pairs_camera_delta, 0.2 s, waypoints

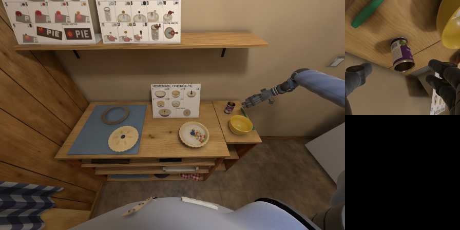R 623 -108 982, -60 32 73, -59 44 -68, 98, tips 0 -66 177, 15 56 178, -15 55 178. Base. Head 0 49. Camera 836, -1 -66 -75

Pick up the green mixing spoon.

position x=+5 y=+10 z=+4 rotation rx=-5.5 ry=+5.6 rz=+1.1 grip=-19 thumb thumb_x=+0 thumb_y=+9 thumb_z=+0 index index_x=+0 index_y=-12 index_z=-4 middle middle_x=+0 middle_y=-12 middle_z=-5 | base forward=+0 left=+0 turn_left=+0.0 | head pan=+0.5 tilt=-0.9
